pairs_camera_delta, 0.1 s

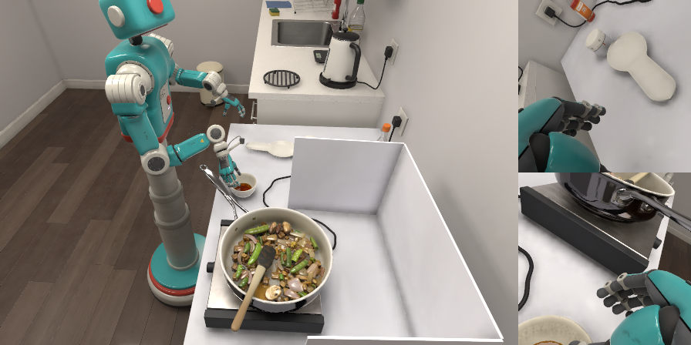R -69 21 1044, 46 63 63, -4 72 -69, 39, tips 10 6 82, 14 56 83, 3 55 83, -8 56 80, -19 57 72. L -107 -238 1310, -1 75 66, -100 -4 3, 63, tips 10 8 81, 14 -69 82, 3 -70 83, -8 -70 80, -19 -69 68. Camera 813, 1 -75 -66

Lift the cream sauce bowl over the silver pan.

R: position x=+0 y=+4 z=+4 grip=+1 thumb thumb_x=+0 thumb_y=+0 thumb_z=+0 index index_x=+0 index_y=+0 index_z=+0 middle middle_x=+0 middle_y=+0 middle_z=+0 ring ring_x=+0 ring_y=+1 ring_z=+0 | L: position x=+0 y=+4 z=+4 rotation rx=+0.1 ry=+0.1 rz=-0.1
